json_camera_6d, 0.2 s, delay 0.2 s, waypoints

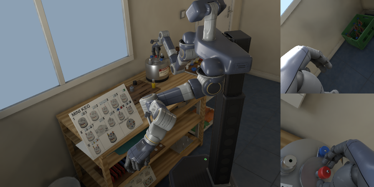R 141 -333 1981, 9 85 52, -49 -41 77, 31, tips 15 24 124, 24 69 125, 6 70 125, -10 40 64, -22 39 57. L -5 292 909, 9 85 52, 93 -26 27, 45, tips 15 -17 124, 24 -76 126, 7 -77 125, -10 -40 66, -21 -39 60. Base. Camera 979, -8 -85 -52
{"right": {"position": [0.141, -0.333, 1.981], "rotation": [-0.866, 0.326, -0.379, -0.492, -0.413, 0.767], "gripper": 0.031, "thumb": [0.015, 0.024, 0.124], "index": [0.024, 0.069, 0.125], "middle": [0.006, 0.070, 0.125], "ring": [-0.010, 0.040, 0.064], "little": [-0.022, 0.039, 0.057]}, "left": {"position": [-0.005, 0.292, 0.909], "rotation": [-0.365, -0.460, 0.809, 0.927, -0.260, 0.270], "gripper": 0.045, "thumb": [0.015, -0.017, 0.124], "index": [0.024, -0.076, 0.126], "middle": [0.007, -0.077, 0.125], "ring": [-0.010, -0.040, 0.066], "little": [-0.021, -0.039, 0.060]}, "base": [0.000, 0.000, 0.000]}

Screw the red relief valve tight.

{"right": {"position": [0.142, -0.333, 1.982], "rotation": [-0.158, 0.527, -0.835, -0.984, -0.008, 0.181], "gripper": 0.032, "thumb": [0.015, 0.023, 0.124], "index": [0.024, 0.069, 0.125], "middle": [0.006, 0.070, 0.125], "ring": [-0.010, 0.040, 0.066], "little": [-0.022, 0.039, 0.059]}, "left": {"position": [-0.005, 0.291, 0.909], "rotation": [-0.360, -0.461, 0.811, 0.929, -0.261, 0.264], "gripper": 0.045, "thumb": [0.015, -0.018, 0.124], "index": [0.024, -0.076, 0.126], "middle": [0.007, -0.077, 0.125], "ring": [-0.010, -0.041, 0.065], "little": [-0.021, -0.040, 0.060]}, "base": [0.000, 0.000, -0.001]}
